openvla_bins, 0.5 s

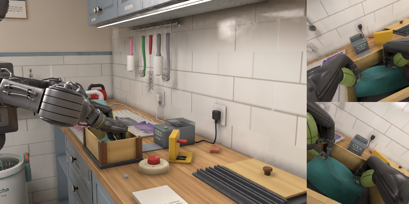R -129 164 1151, 14 89 44, 87 -32 37, 0, tips 14 39 125, 16 52 126, 6 45 63, -10 43 56, -22 42 51. L -188 116 1245, 28 96 -5, -89 24 -40, 0, tips 15 -40 123, 16 -54 124, 7 -45 63, -10 -43 56, -22 -42 51. Base. Camera 406, -1 -99 -17

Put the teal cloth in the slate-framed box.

130 130 129 129 129 124 0 127 118 131 126 138 132 128 128 131 128 127 130 128 128 128 131 128 130 127 129 126 0 128 136 131 127 120 131 128 128 130 128 129 130 128 129 130 128 128 128
